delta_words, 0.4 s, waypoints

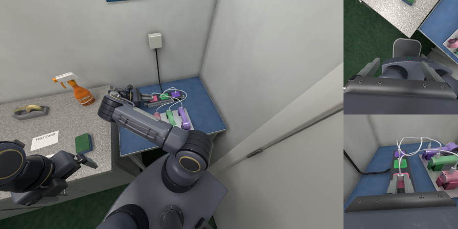R -138 677 561, 90 35 24, 26 0 -97, 15. L -286 430 41, 0 100 0, 69 0 72, 110. Base. Head -45 58. Camera 738, 0 85 53, 100 0 0

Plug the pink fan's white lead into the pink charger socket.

R down 1 tipleft 1 open 11 L right 0 B500500500 E501500
